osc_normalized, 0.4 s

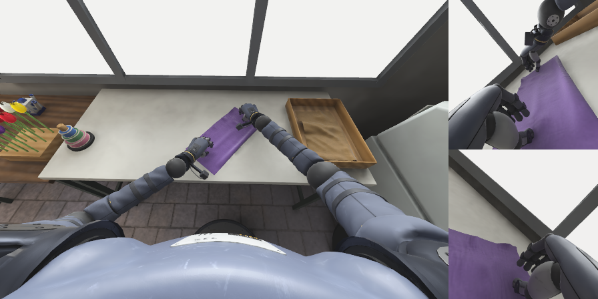R 734 -63 23, 44 16 -88, 83 31 47, 19, tips 14 30 124, 21 64 126, 4 64 125, -13 65 122, -27 67 110. L 500 103 23, 43 -19 -88, -80 36 -47, 19, tips 14 -30 124, 21 -64 125, 4 -64 125, -12 -65 121, -28 -67 109. Base. Head 3 58. Camera 117 4 639, 53 3 -85, 6 -100 0

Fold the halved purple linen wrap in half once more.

[0.008, 0.257, 0.001, 0.000, 0.003, 0.143, 0.47, 0.000, 0.000, 0.000, 0.000, 0.000, 0.000, 0.000, 0.000, 0.000, 0.000, 0.000, 0.000, 0.000, 0.000, 0.000, -0.242, -0.256, -0.004, -0.005, 0.000, 0.270, 0.41, 0.007, 0.005, 0.001, 0.000, 0.000, 0.000, 0.000, 0.000, 0.000, 0.000, 0.000, 0.000, 0.000, 0.000, 0.000, 0.000, 0.000, 0.000, 0.000, 0.000]
